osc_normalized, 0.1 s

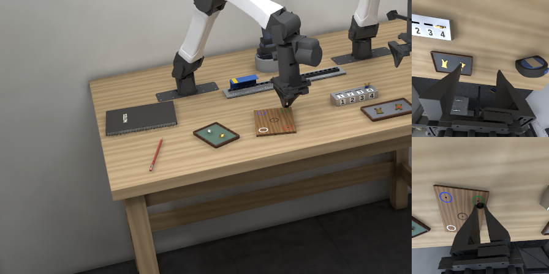R 345 -62 34, 3 1 -100, -10 100 1, 15. L 398 293 109, 2 -2 -100, 7 100 -2, 75. Camera 2049 -587 915, -87 14 -48, 22 97 -12

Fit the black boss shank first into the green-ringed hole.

[-0.003, -0.002, -0.005, -0.002, 0.003, -0.001, 0.66, 0.000, 0.000, 0.000, 0.000, 0.000, 0.000, -1.00]
